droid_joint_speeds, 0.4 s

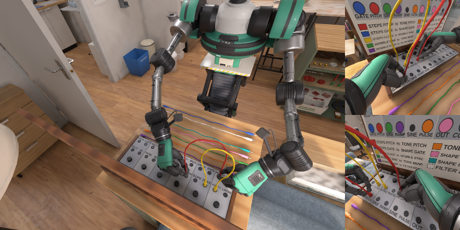R joints 68 11 -63 45 82 -38 25, 677 41 89, -7 65 -75, 99 11 0, 0, tips 16 39 125, 16 55 126, 7 45 63, -10 42 56, -22 42 51. L joints 45 18 -11 61 64 -70 -2, 631 157 88, -14 -63 -76, -97 23 -1, 0, tips 16 -38 124, 16 -56 125, 6 -45 63, -10 -42 57, -22 -41 51. Torso joints 336. Base. Camera 877 145 635, -57 -37 -73, -46 88 -8

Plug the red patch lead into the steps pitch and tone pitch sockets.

[0.00, 0.08, 0.01, 0.09, 0.00, -0.03, 0.02, 1.00, -0.001, -0.004, 0.001, -0.001, 0.003, 0.001, 0.000, 0.000, 0.000, -0.002, 0.003, -0.003, 0.000, 0.000, 0.000, 0.01, 0.03, 0.02, 0.00, 0.02, -0.03, -0.01, 1.00, 0.001, 0.009, 0.003, -0.002, -0.008, 0.004, 0.000, 0.000, 0.000, 0.000, -0.003, -0.002, 0.000, 0.000, 0.000, 0.001, 0.000, 0.000, 0.000]
